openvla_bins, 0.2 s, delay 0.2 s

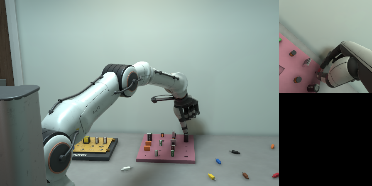R 228 170 1597, 28 94 20, 18 -26 95, 0, tips 30 50 177, 32 84 178, 8 57 91, -14 53 83, -30 54 77. Base. Camera 593, -3 -97 -23

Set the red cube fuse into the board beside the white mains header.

128 125 127 128 128 128 0 127 127 128 128 128 128 128 128 128 128 128 128 128 128 128 128 128 128
